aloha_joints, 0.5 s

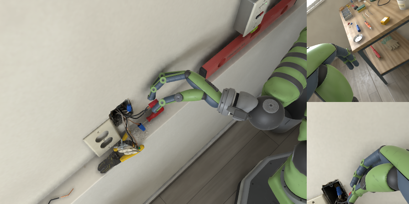R joints -23 -44 -22 136 56 -72 -30, 362 -607 117, 82 -47 -33, -33 -85 40, 15, tips 16 27 146, 23 56 144, 6 57 144. L joints -54 21 -5 73 -39 77 49, 518 -53 126, 0 0 -100, -100 0 0, 118, tips 15 27 141, 23 -110 144, 6 -110 144. Torso joints 174. Camera 528 -375 688, -25 -37 -89, -75 66 -6
[-0.947, 0.366, -0.091, 1.272, -0.678, 1.336, 0.852, 1.00, 0.015, 0.027, 0.141, 0.023, -0.110, 0.144, 0.006, -0.110, 0.144, -0.402, -0.771, -0.381, 2.378, 0.973, -1.256, -0.531, 0.13, 0.016, 0.027, 0.146, 0.023, 0.056, 0.144, 0.006, 0.057, 0.144, 0.174]

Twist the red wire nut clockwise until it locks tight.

[-0.947, 0.366, -0.091, 1.270, -0.678, 1.337, 0.852, 1.00, 0.015, 0.027, 0.141, 0.023, -0.110, 0.144, 0.006, -0.110, 0.144, -0.502, -1.080, -0.735, 2.463, -0.057, -0.751, -0.681, 0.13, 0.015, 0.026, 0.146, 0.023, 0.056, 0.144, 0.006, 0.057, 0.144, 0.173]
